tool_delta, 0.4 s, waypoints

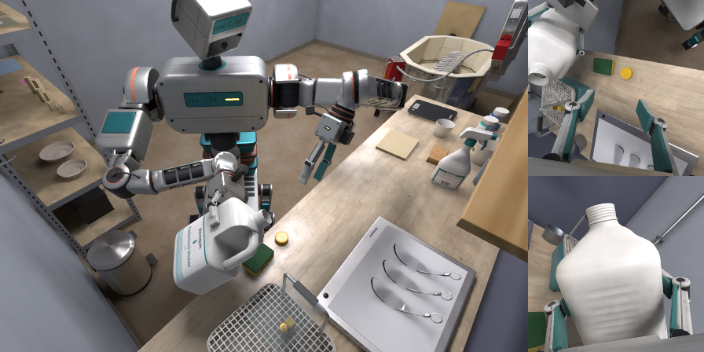R -88 616 415, 19 0 -98, -57 -82 -11, 117. L 136 564 573, -36 87 -33, 61 49 62, 77. Camera 824, 0 70 71, 100 1 0

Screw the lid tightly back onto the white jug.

R434543586489479465490 L515491623477505449500
